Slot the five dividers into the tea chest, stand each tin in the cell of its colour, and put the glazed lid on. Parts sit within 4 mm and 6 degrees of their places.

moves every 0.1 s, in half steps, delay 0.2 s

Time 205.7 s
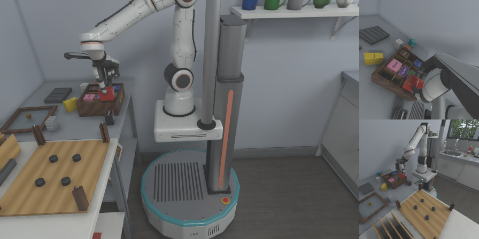C534 R412630520500600500496500600036t522538676i534594678m509594678r486560580l469559572e509527520

R500536500
R500528500t501516496i499492498m499492497
R500518502t500505499i500497499m500497499
R500508502t500499500i500501500m500501500
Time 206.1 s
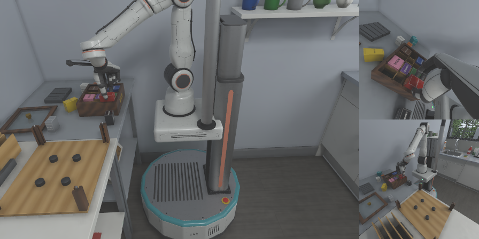C534 R412638520500600501496500600036t522538676i534594678m509594678r486560580l469559572e505527518

Rt500499500
Rt500499500i500502500m500502500
Rt500498500i500503500m500502500
Rt500498500i500503500m500503500
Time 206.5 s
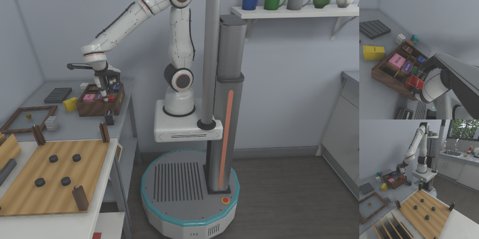C534 R412641520500600500496500600039t521535676i534596678m509596678r486560580l469559572e504527518

Ri500503500m500503500r500497504l500499502
Rr500497509l501497508
R494490503500498500500r500497509l501498505
R482474504500492500500r500499504l501497505
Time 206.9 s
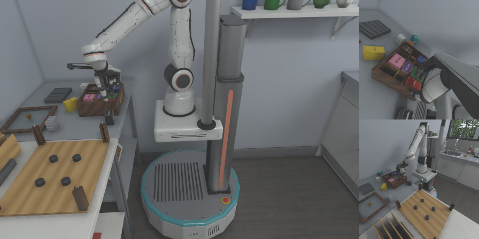C534 R412641520500600500496500600044t521534676i534599678m509598678r486560580l469559572e504527518

R461466507500482500500r500500503l501498504
R435470512500470500500r500500503
R409482517500460500500
R390490522500450500500r500500503l500500502
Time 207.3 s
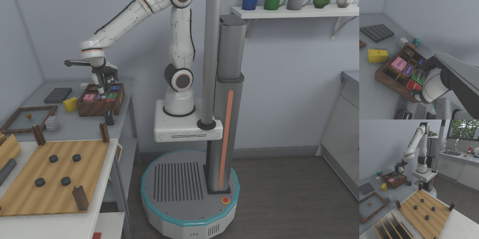C534 R408636521500600500489500599045t521533676i534600678m509600678r486557589l470555580e505527518

R378498523500444502500
R376500524500444502500l500501502
R382512523499448504500
R398534519499454504500
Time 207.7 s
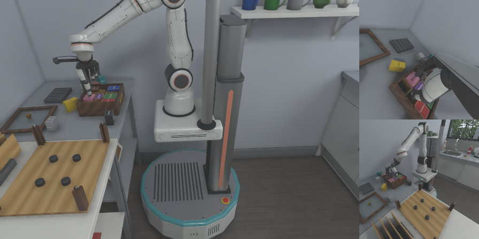C534 R385634525502600500455501589045t521533676i534600678m509600678r486557593l470555583e496527516

R425546515501466506500
R451546510501478506500
R474532505499488506500
R492514501
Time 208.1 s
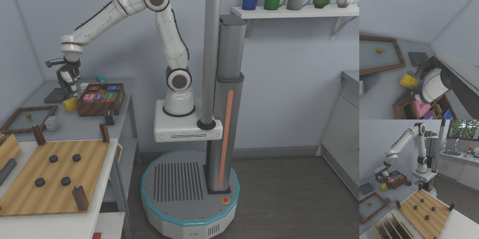C534 R363640530503600501428502569045t521533676i534600678m509600678r486557593l470555585e482530516

R502502500501500504500
hold
hold
R500516502m500499500
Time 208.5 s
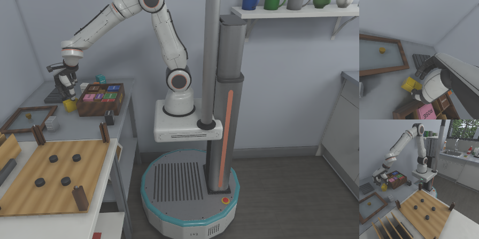C534 R359645530501600501424500565045t521533676i534600678m509600678r486557593l470555585e478530516

R500532502t501505499i499498500m500497499r500501499l500500499
R502528502t500501500m500497500r500500501l501500500
R502510502t500506500i500493500m500493500r500500501
R502502502t500509501i500489500m500489500
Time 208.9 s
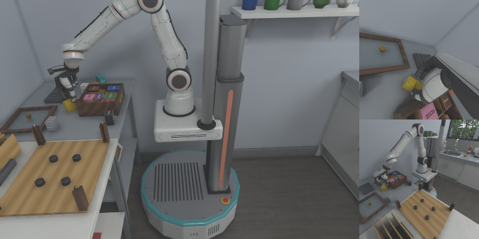C534 R359648530501600501424500565044t521534676i534600678m509599678r486557593l470555584e476531516

Rt500510500i500490500m500495500
Rt500498500i500495500
Rt500506498i499498499m499496498r500500499l500500499
Rt501515496i499494498m499492497r500500496l500500496
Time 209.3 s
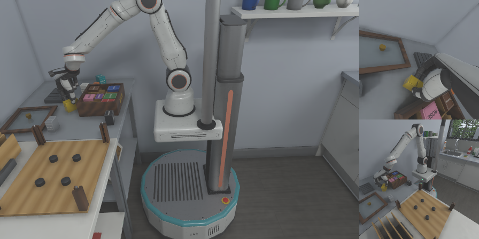C534 R359650530501600501424500565030t521540677i534591678m509591678r486557594l470555585e476531516

R502496500t502524493i498492497m499490496l501500496
R502482500i499491497r500500496l501501496
R502460500t502522494i499489497m500489496r500500496l501501496
R504426501r500500496
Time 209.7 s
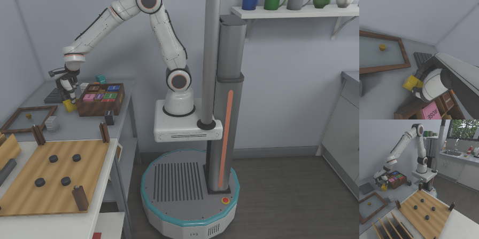C534 R359650530501600501424500565028t521540676i533590678m509590678r486557591l470555582e476531516

R508402503500502500500r500501496l500501497
R525404509500510500500r499501496l500501497
R544426515500520500500
R567456522500530500500r499501496l500501497
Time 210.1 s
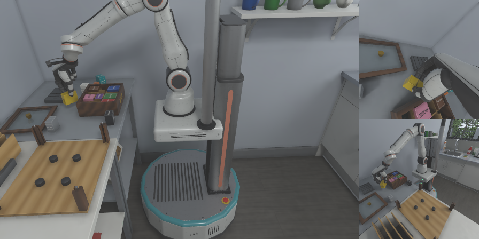C534 R360636531500600501425499566027t521541676i534590678m509590678r487557586l470557577e483529517

R588484527500540498500
R607498535500548498500
R618502540502552498500r500502498l500501499
R620506539502554498500
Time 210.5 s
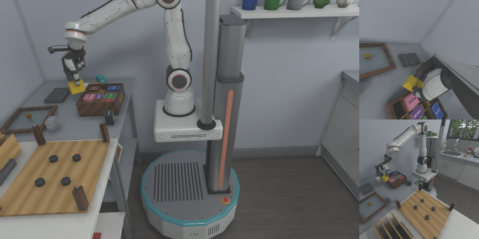C534 R374625535499600500441499581027t521541676i534590678m509590678r486558581l469558574e496527517

R616512538502552498500
R597514532501544496500r500502499
R576514527501536496500
R553510520501526496500
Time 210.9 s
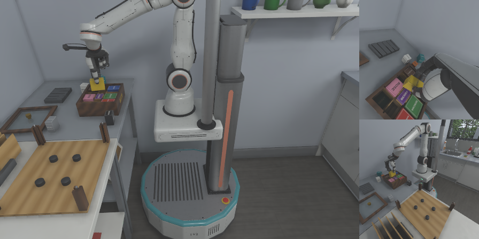C534 R396626542498600500472499596027t521541676i534590678m509590678r486559580l469559573e510527518

R534506512501516496500
R515504506
R504502501
R500500500500500498500
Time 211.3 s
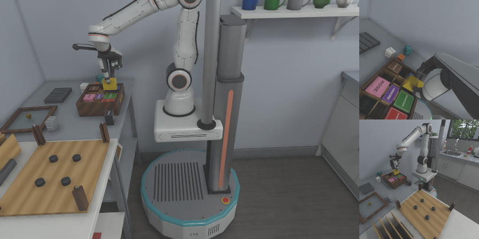C534 R411629547499600501496499600027t521541676i534590678m509590678r486561579l469559573e515528518

hold
hold
R500500502
R500504502502500498500
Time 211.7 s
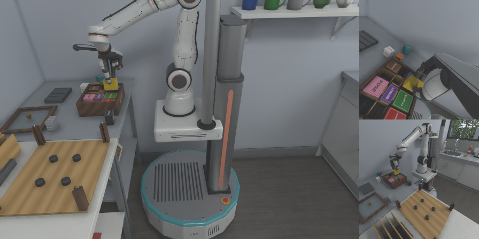C534 R411629547500600501496499600027t521541676i534590678m509590678r486561579l469559573e514528518

R500514502
R500526500
R502536500
R502542500
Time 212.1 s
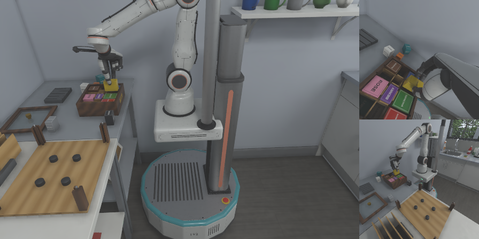C534 R411631547501600502496498600027t521541676i534590678m509590678r486561579l469559573e513528518

R502542500
R500534500t501516496i498492498m499492498
R500522502t500506499i499497499m500497499
R500510502t500499500i500501500m500501500
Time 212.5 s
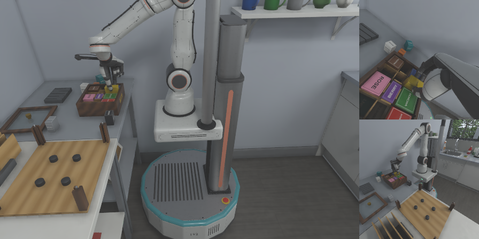C534 R411639547501600502496498600027t521541676i534590678m509590678r486561579l469559573e509527518

Rt500499500
Rt500499500i500502500m500502500
Rt500498500i500502500m500502500
Rt500497500i500503500m500503500
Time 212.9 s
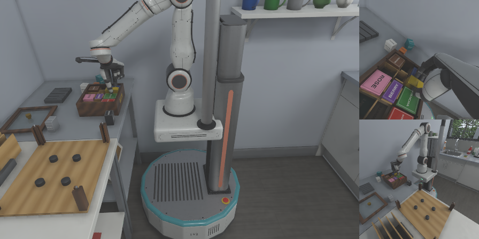C534 R411642548501600502496498600032t521539676i534592678m509592678r486561579l469559573e507527518

Rt500498500i500503500m500503500r500499502l500499502
Rr500497509l500499505
R500492502t500497500i500505500m500505500r500499507l500498505
R497476506500502500500t500493500i500508500m500508500r500499504l502496505
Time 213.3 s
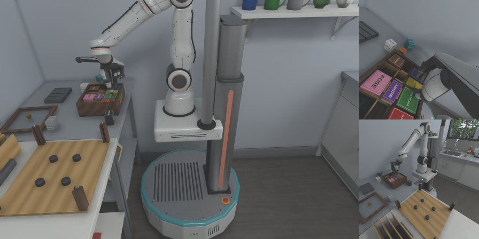C534 R411642547501600502496498600037t521537677i534595678m509595678r486561580l469559573e507527518

R487470524500510500500t500493500r500500503l501497505
R474478550500520500500l501499506
R459490576500530500500r500500503
R446496596500538500500r500500503
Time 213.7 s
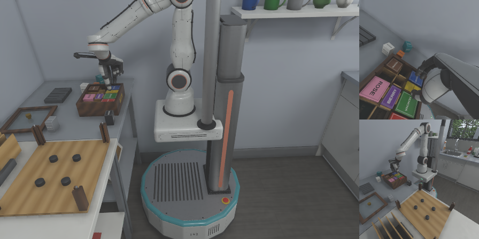C534 R410638550501600502499498600050t521531676i534602678m509602678r486558587l470555580e507527518

R441500608500544500500
R440504614500546500500r500499502
R440510612502546502500r500499502
R439516610502544502500
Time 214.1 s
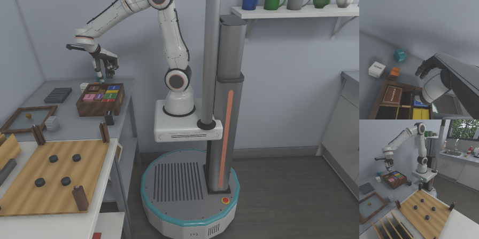C534 R398637573501600500531500595053t521529676i534603678m509603678r486558592l470555584e487528520

R439524610502544502500
R443528606502542502500
R454526586502534502500
R469518558502522502500
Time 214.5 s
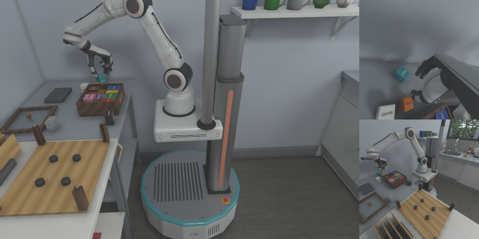C534 R386640594501600499558500581053t521529676i534603678m509603678r486557593l470555584e462538532

R482508531502512502500
R493500511
hold
hold
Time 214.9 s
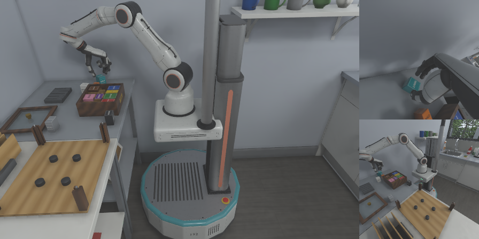C534 R379645608501600499573500568053t521529676i534603678m509603678r486557593l470555584e448550542

hold
hold
hold
R502496498
hold
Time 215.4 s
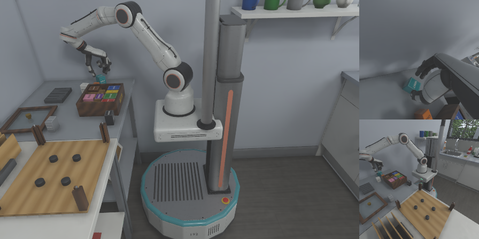C534 R379645608501600499572500569053t521529676i534603678m509603678r486557593l470555584e448550542

hold
R502498498
hold
R502500498t500502500i500498500m500498500
R504516499t501505499i500497499m500497499
R504530499t500502500i500497500m500497500
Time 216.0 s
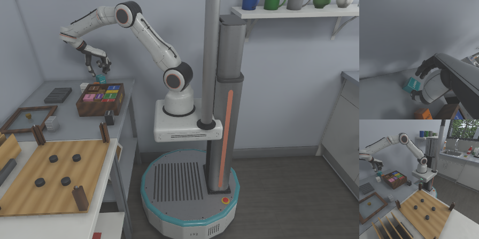C534 R378645608501600499572500569053t521529676i534603678m509603678r486557593l470555584e448550541

R502526500t500506500i500493500m500493500
R502512498t500509500i500490500m500490500
Rt500504500i500498500m500498500
Rt501510498i499497499m499496498r499500497l500501497
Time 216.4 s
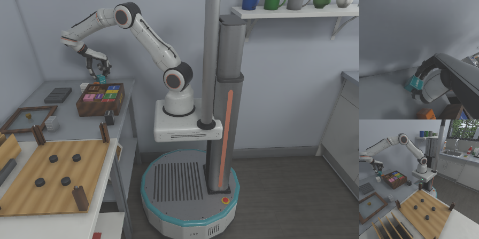C534 R379650608501600499572500569041t521535676i534597678m509597678r486557593l470555584e447551542

Rt502519495i499493497m499493496r500500496l501501496
R502496498t502520494i499491497m499491496r500500496
R503480490500498500500t501520495i499489498m500489497r500500496l501501496
R503460477500494500500r500500496
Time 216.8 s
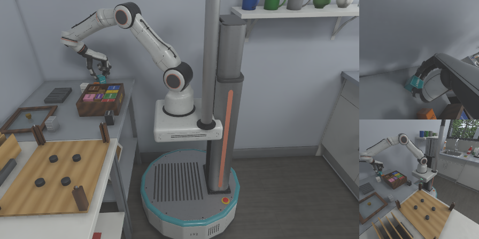C534 R379650608501600499572500569036t522538676i534596677m509595677r486557590l470556581e447551542

R504428455500488500500r500501496l500501497
R508404433500482500500r500501496l500501497
R509408408502476500500
R510430390500470500500r499501496l500501497
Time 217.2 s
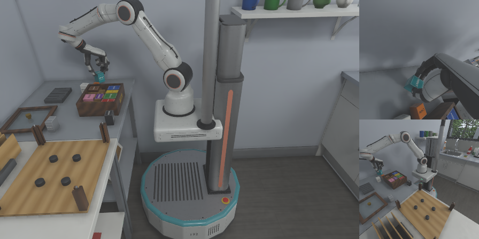C534 R379642603501600499569500572036t522538676i534595678m509595678r486558586l470557578e451546538

R511464378500466500500
R510486374500466498500r499501497l500501497
R510498374500466498500
R510498372498466500500r500502499
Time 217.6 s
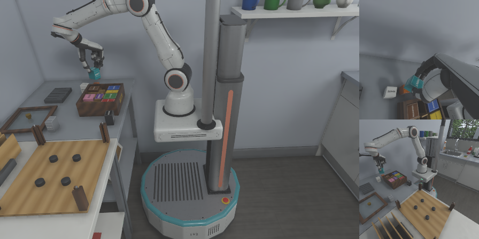C534 R381627577500600501549499587036t521538676i534595678m509595678r486559581l469559574e465536526

R512498371498466500500
R510500374498466498500
R509500378498466498500
R510500386498468500500
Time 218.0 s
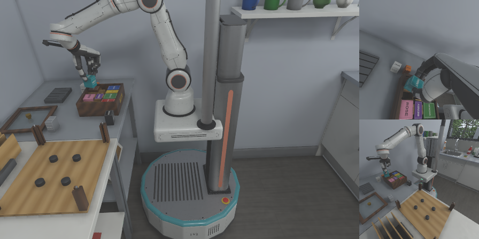C534 R382626552500600502528498596036t521538676i534595678m509595678r486560580l469559572e477531517

R508502404496474501500
R506508423496478501500
R504510449496486501500
R502510471498492498500
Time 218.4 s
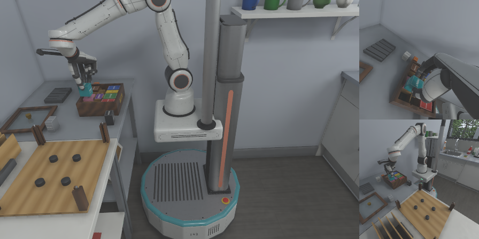C534 R384627525500600502502498600036t521538676i534595678m509595678r486560580l469559572e483529513

R500504488498496498500
hold
R500498502
hold
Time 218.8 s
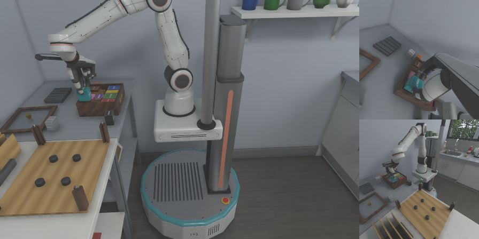C534 R385629519501600502497498600036t521538676i534595678m509595678r486560580l469559572e484529512

hold
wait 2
R502500504
hold
hold
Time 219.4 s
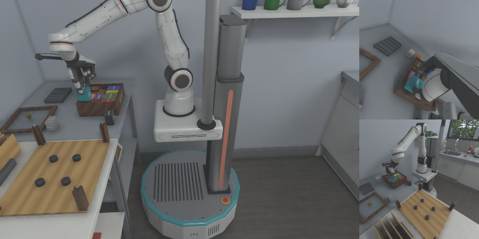C534 R384629519501600501497499600036t521538676i534595678m509595678r486560580l469559572e484529512

R500498500
hold
hold
R500502502
R500508502500498500500
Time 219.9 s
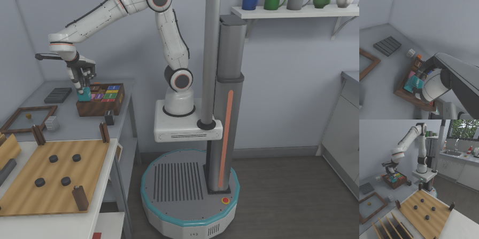C534 R384629519501600501497499600036t521538676i534595678m509595678r486560580l469559572e484529512

R502516502
R502524500
R502534500
R500536502
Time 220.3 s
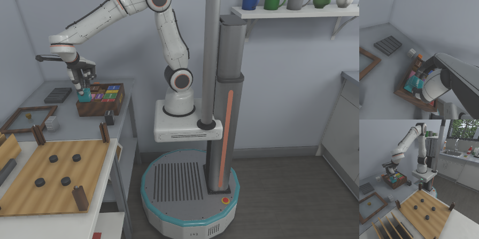C534 R384631520501600501496499600036t521538676i534595678m509595678r486560580l469559572e483529512

R500532502
R502524502t500510498i499495499m500495499
R502512502t499500500i500499500m500499500
R500504500t500499500i500501500m500501500
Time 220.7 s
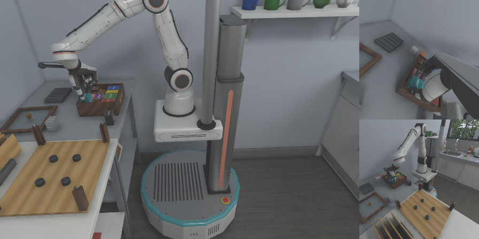C534 R384638519501600502496499600036t521538676i534595678m509595678r486560580l469559572e480530511

Rt500499500i500502500m500502500
R502498502t501499500i500503500m500502500
Rt500498500i500503500m500503500
Ri500503500r500499502l500499502
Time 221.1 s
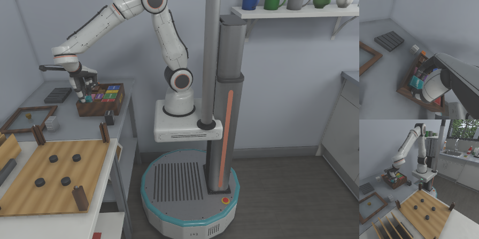C534 R384641519501600501496499600040t521536676i534596678m509597678r486560580l469559572e479530511

Rr500498506l501496504
R500496498500498502500r500498505l500499506
R493484493500490502500r500498509l501499504
R486476482498476500500i500499500l500501505
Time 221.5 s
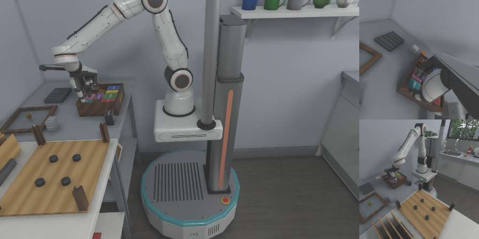C534 R384641520501600501496499600045t521534676i534600678m509599678r486559582l469558574e480530511

R472482467498458500500r500499506
R460492455500442500500r500500503l500500502
R451496446500430500500r500500502l501500502
R448498440498424500500
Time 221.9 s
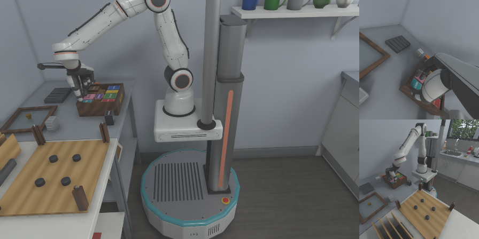C534 R380637515500600501478499598045t521534676i534600678m509600678r486557591l469557581e483530511

R448500438498422502500r500500501l501500502
R446504440498424502500l500499501
R446512438496422502500l500499501
R446520440496424502500l500499501
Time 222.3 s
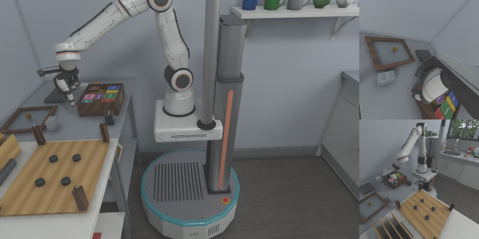C534 R369637503501600502430499571044t521534676i534599678m509600678r486557593l470557583e484529511

R453522447496432502500
R460524455496442502500l501499501
R472516469496460502500
R484510486496478502500
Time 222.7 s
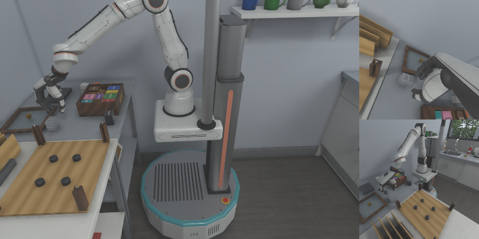C534 R357642489502600503403501522044t521534676i534599678m509600678r486557594l469556584e479530511

R493502495
R498500500496498502500
hold
R502498502
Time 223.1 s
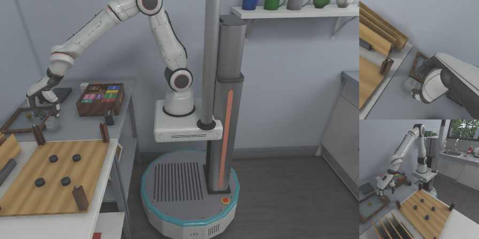C534 R353645485501600502400501502044t521534676i534599678m509600678r486557594l470555585e475532510

hold
hold
R502498502
R504498501
hold
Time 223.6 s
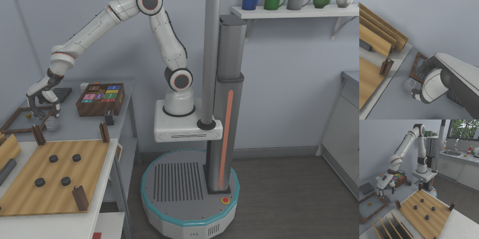C534 R353645485500600501400500502044t521534676i534599678m509600678r486557594l470555585e475532511

hold
R500500500i500499500m500498500
R500516502t500501500i500498499m500498499
R500530502t501507499i499496499m500496499r500501498l500501498
R502526502t500504500i500495500m500495500r500501500l500501500
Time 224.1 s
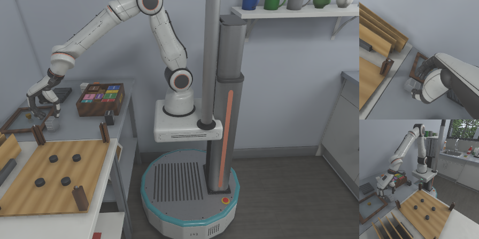C534 R353645484500600501400500502044t521534676i534599678m509599678r486557594l470555585e475532511

R502512502t500508500i500490500m500490500l500500501
R502502502t499500500i500501500m500499500r500500501l500499501
Rt501510498i499497499m499496498r500500497l500500498
Rt501518495i499494498m499494497r500500496l501500496
